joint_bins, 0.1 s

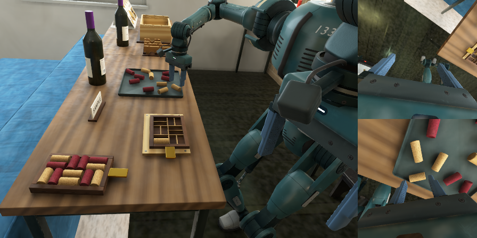R joints 90 87 -103 125 -97 80 15, 329 -372 869, 0 1 -100, 38 -92 0, 55. L joints -33 132 34 88 124 -85 21, 467 361 1087, 0 0 -100, 0 -100 0, 110. Torso joints 361. Base. Camera 698 490 1302, -35 -75 -56, -93 37 8

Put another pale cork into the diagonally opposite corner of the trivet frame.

126 127 127 127 126 125 128 128 128 128 128 128 128 128 128 255 128 128 128 128
